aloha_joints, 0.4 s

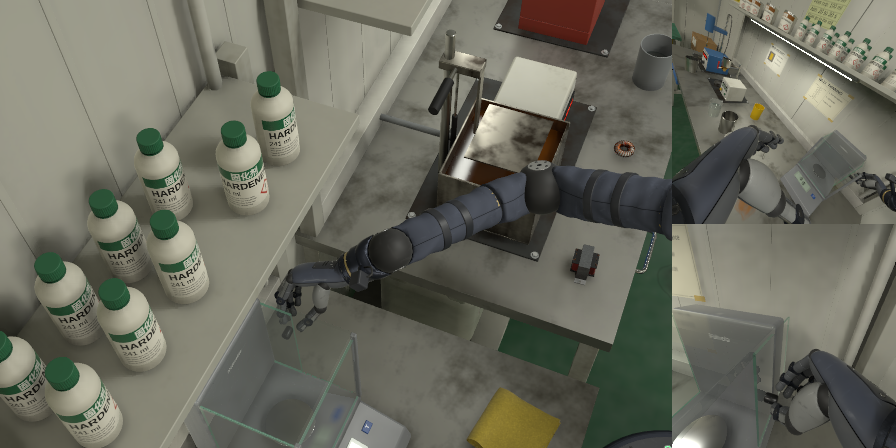R joints 48 52 -40 76 -148 45 -103, 727 -447 1016, 53 27 -80, 68 -70 21, 15, tips 15 29 124, 21 60 125, 4 58 125, -12 55 122, -28 56 109. L joints 52 44 -34 142 -138 80 -61, 471 67 1220, 31 -85 -43, -93 -36 5, 96, tips 15 12 123, 21 -106 124, 4 -106 125, -13 -107 122, -28 -104 102. Torso joints 743. Camera 841 309 2306, -16 -57 -80, -94 34 -6
[0.914, 0.763, -0.595, 2.479, -2.406, 1.388, -1.072, 1.00, 0.015, 0.012, 0.123, 0.021, -0.106, 0.124, 0.004, -0.106, 0.125, -0.013, -0.107, 0.122, -0.028, -0.104, 0.102, 0.835, 0.914, -0.694, 1.328, -2.581, 0.779, -1.801, 0.15, 0.015, 0.029, 0.124, 0.021, 0.060, 0.125, 0.004, 0.058, 0.125, -0.012, 0.055, 0.122, -0.028, 0.056, 0.109, 0.743]

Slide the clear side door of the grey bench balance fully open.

[0.914, 0.764, -0.594, 2.481, -2.405, 1.389, -1.071, 1.00, 0.015, 0.012, 0.123, 0.021, -0.106, 0.124, 0.004, -0.106, 0.125, -0.013, -0.107, 0.122, -0.028, -0.104, 0.102, 0.738, 1.107, -0.619, 1.640, -2.590, 0.919, -1.622, 0.69, 0.015, 0.000, 0.124, 0.021, 0.091, 0.125, 0.004, 0.091, 0.125, -0.012, 0.087, 0.122, -0.028, 0.091, 0.108, 0.743]
